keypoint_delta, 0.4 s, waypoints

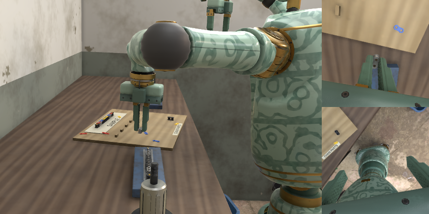R 212 33 1344, 0 100 0, 59 0 81, 110. L -43 286 951, -1 100 1, 98 1 -17, 11. Camera 1205, 1 23 97, 100 -5 0

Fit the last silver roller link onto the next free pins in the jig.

R500500500500500500500500500 L521502411498499502506499491
